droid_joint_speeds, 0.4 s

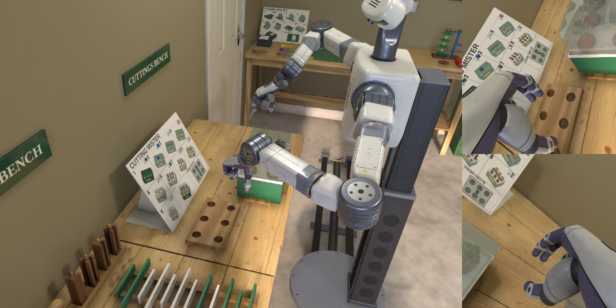R joints 99 57 -112 134 -135 69 -94, 462 -181 1049, 0 0 -100, 100 5 0, 39, tips 15 20 124, 24 74 126, 6 74 125, -10 40 66, -21 40 59. L joints 6 75 -12 121 83 -56 -15, 441 310 1021, 0 0 -100, -70 71 0, 65, tips 15 -7 125, 24 -87 126, 6 -87 125, -10 -41 66, -21 -39 59. Torso joints 800. Base. Camera 227 1280 1771, 21 -81 -54, -96 -26 2

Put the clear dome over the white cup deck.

[0.05, 0.55, -0.03, -0.31, 0.22, -0.47, -0.78, 0.59, 0.000, 0.000, 0.000, 0.000, 0.000, 0.000, 0.000, 0.000, 0.000, 0.000, 0.000, 0.000, 0.000, 0.000, 0.000, 0.00, 0.00, 0.00, 0.00, 0.00, 0.00, 0.00, 0.32, 0.000, 0.000, 0.000, 0.000, 0.000, 0.000, 0.000, 0.000, 0.000, 0.000, 0.000, 0.000, 0.000, 0.000, 0.000, -0.001, 0.000, 0.000, 0.000]
